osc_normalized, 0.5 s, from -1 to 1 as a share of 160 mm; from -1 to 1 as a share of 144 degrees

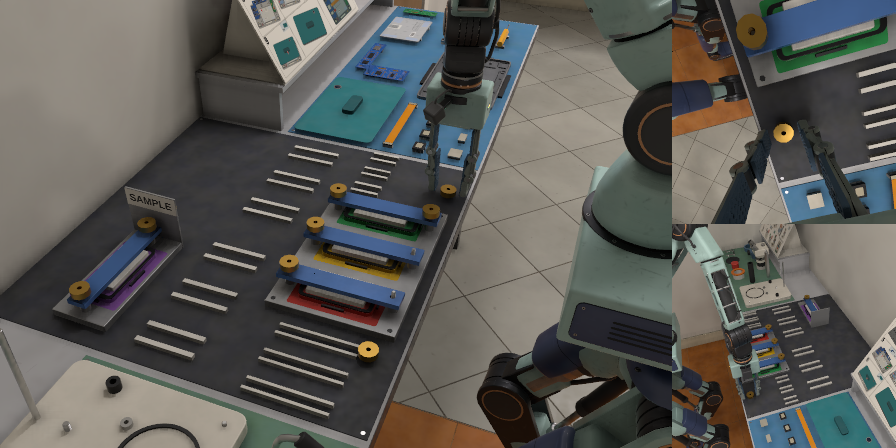R 320 -217 816, 0 0 -100, 100 2 0, 41. Base. Camera 129 751 1477, 30 -73 -62, -92 -38 0

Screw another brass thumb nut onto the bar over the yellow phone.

[0.002, 0.003, -0.033, 0.000, 0.000, 0.000, 0.72, 0.000, 0.000, 0.000]
